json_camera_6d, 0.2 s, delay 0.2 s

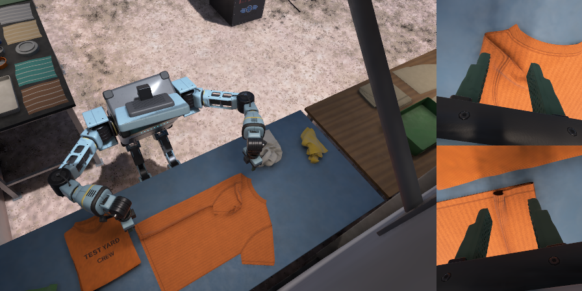R -420 370 1356, -10 57 81, -51 -73 45, 44. L 176 106 1575, 1 52 85, 51 73 -45, 44. Base. Camera 2323, 6 -56 -83
{"right": {"position": [-0.420, 0.370, 1.356], "rotation": [-0.857, 0.365, -0.364, -0.506, -0.733, 0.455], "gripper": 0.044}, "left": {"position": [0.176, 0.106, 1.575], "rotation": [0.859, -0.439, 0.263, 0.512, 0.730, -0.454], "gripper": 0.044}, "base": [0.000, 0.000, 0.000]}

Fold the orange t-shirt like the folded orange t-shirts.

{"right": {"position": [-0.406, 0.392, 1.433], "rotation": [-0.860, 0.384, -0.336, -0.506, -0.730, 0.459], "gripper": 0.044}, "left": {"position": [0.131, 0.145, 1.638], "rotation": [0.857, -0.410, 0.312, 0.514, 0.726, -0.456], "gripper": 0.044}, "base": [0.000, 0.000, 0.000]}
